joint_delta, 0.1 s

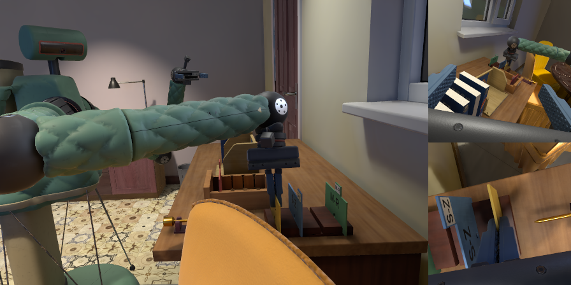R joints 118 88 -117 106 76 -102 -55, 600 -729 67, -10 -30 -95, -94 33 -1, 3. L joints 47 21 -10 127 -88 72 -5, 621 58 369, 16 -99 -7, -99 -16 3, 110. Torso joints 477. Base. Camera 312 -1263 337, 27 94 -21, 95 -29 -7

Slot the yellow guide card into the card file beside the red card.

R501499502500501497499497 B500500500
